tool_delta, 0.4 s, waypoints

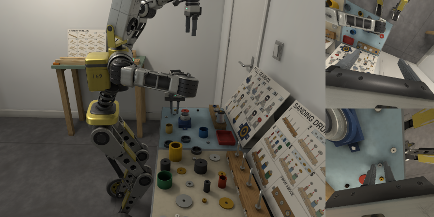R 69 587 1201, 0 100 0, -100 0 4, 22. L 139 161 1230, 0 100 0, -15 0 99, 110. Base. Camera 613, 0 43 90, 100 0 0

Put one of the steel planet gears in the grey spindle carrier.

R501500512 B500500500
